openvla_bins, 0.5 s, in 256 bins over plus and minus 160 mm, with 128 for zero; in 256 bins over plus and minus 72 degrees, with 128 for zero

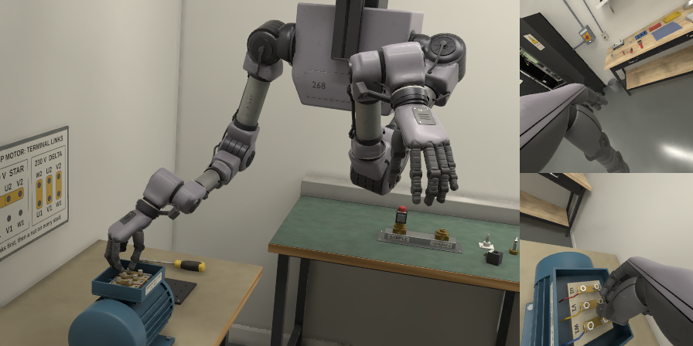R -333 231 1606, -8 96 26, -83 8 -55, 13, tips 15 33 124, 22 61 125, 5 61 125, -11 40 66, -27 38 60. L 249 23 1095, -7 96 26, -24 -27 93, 96, tips 15 12 123, 26 -105 124, 5 -106 125, -16 -106 122, -40 -102 103. Base. Camera 883, 7 -96 -26

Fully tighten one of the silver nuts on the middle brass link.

126 128 129 136 33 103 35 128 128 128 128 128 128 128 128 128 128 128 128 128 128 128 128 128 128 128 128 128 255 128 128 128 128 128 128 128 128 128 128 128 128 128 128 128 128 128 128
